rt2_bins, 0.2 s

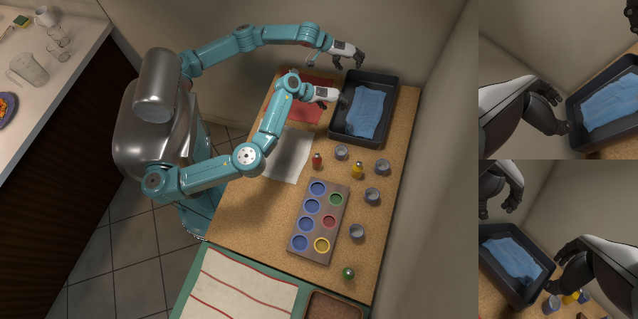R 670 87 1003, 27 7 -96, 96 -15 25, 46, tips 15 16 124, 21 77 126, 4 77 126. L 743 264 1003, 27 7 -96, -96 15 -25, 45, tips 15 -16 124, 21 -77 125, 4 -77 125. Base. Camera 557 -590 1984, -20 43 -88, 98 4 -21

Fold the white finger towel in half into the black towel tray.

0 128 128 128 128 128 128 133 128 128 128 128 128 128 128 128 128 128 128 128 128 128 128 135 128 128 128 128 128 128 128 128 128 88 141 125
